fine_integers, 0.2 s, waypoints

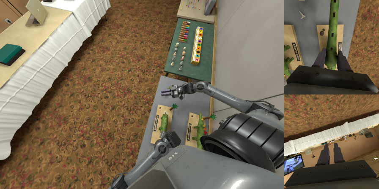R 355 -336 268, 51 72 -47, -74 64 19, 18. L 78 -153 198, 1 -1 -100, 87 50 1, 37. Base. Camera 206 -31 995, 30 -20 -93, -56 -83 0
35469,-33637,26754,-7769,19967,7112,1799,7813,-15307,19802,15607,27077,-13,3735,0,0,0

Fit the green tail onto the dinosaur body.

35455,-33623,26746,-7769,19968,7109,1799,7554,-15013,19802,15216,27498,10,2818,-2,3,0
